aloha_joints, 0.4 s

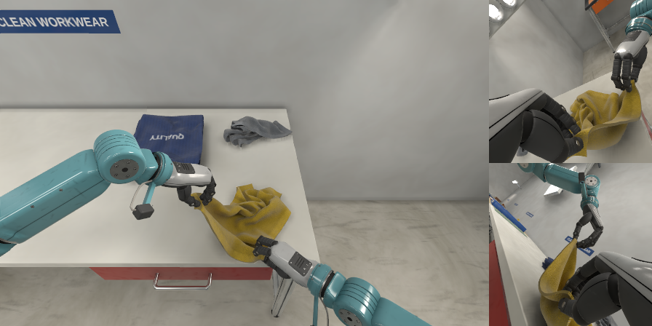R joints 2 37 -47 108 32 -1 -9, 361 -41 876, 43 50 -75, 48 57 66, 1, tips 16 42 122, 21 58 124, 5 57 124. L joints 49 41 -54 114 60 -66 -1, 442 105 989, 3 0 -100, -52 85 -2, 3, tips 15 -39 123, 21 -56 125, 4 -57 125. Torso joints 388. Base. Head 0 46. Camera 124 0 1446, 70 0 -72, 0 -100 0
[0.847, 0.713, -0.937, 1.981, 1.041, -1.160, -0.024, 0.03, 0.015, -0.039, 0.123, 0.021, -0.056, 0.125, 0.004, -0.057, 0.125, 0.034, 0.645, -0.826, 1.890, 0.552, -0.011, -0.159, 0.01, 0.016, 0.042, 0.122, 0.021, 0.058, 0.124, 0.005, 0.057, 0.124, 0.388, 0.000, 0.000, 0.000, 0.001, 0.800]

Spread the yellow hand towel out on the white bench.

[0.810, 0.736, -0.929, 2.037, 0.960, -1.120, 0.019, 0.00, 0.016, -0.050, 0.119, 0.021, -0.048, 0.122, 0.004, -0.054, 0.123, -0.060, 0.581, -0.633, 2.045, 0.525, -0.302, -0.198, 0.00, 0.016, 0.050, 0.119, 0.020, 0.050, 0.121, 0.004, 0.056, 0.124, 0.388, 0.000, 0.000, 0.000, 0.001, 0.800]
